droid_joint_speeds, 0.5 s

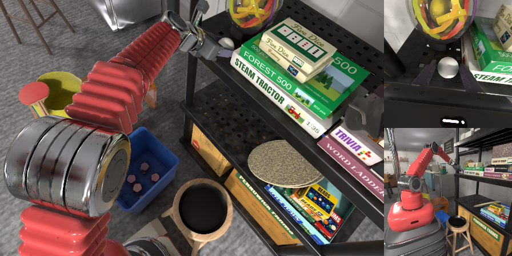R joints -38 40 70 -60 36 -102, 785 414 1043, 83 0 -56, -1 -100 -1, 69. Camera 289 22 1567, 34 35 -87, 78 -62 6

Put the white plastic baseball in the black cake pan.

[0.00, 0.00, 0.00, 0.00, 0.01, 0.00, 0.52]
